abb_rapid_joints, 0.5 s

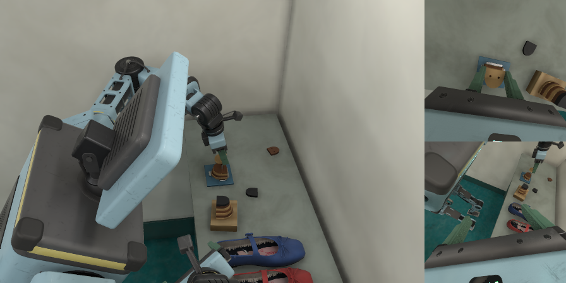R joints 94 55 -18 134 -49 88 -41, 308 -168 1060, -13 74 -66, 84 44 32, 110. L joints 140 73 -104 124 -97 79 -130, 475 341 871, 27 -1 -96, -4 -100 0, 40. Torso joints 312. Base. Camera 281 -626 1800, 12 74 -66, 99 -16 0
T_ROB_R: MoveAbsJ [93.8,55.4,-17.7,133.9,-49.2,88.4,-41.0], vmax, fine, tool0;
T_ROB_R: g_MoveTo 110.0;
T_ROB_L: MoveAbsJ [139.8,72.9,-103.8,124.3,-96.8,79.0,-130.4], vmax, fine, tool0;
T_ROB_L: g_MoveTo 40.2;
Set_torso [311.8];
Set_base [0.0,0.0,0.0];

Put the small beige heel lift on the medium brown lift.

T_ROB_L: MoveAbsJ [139.2,73.2,-104.0,124.7,-97.7,78.7,-130.1], vmax, fine, tool0;
T_ROB_L: g_MoveTo 30.4;
Set_base [-0.1,0.0,0.0];
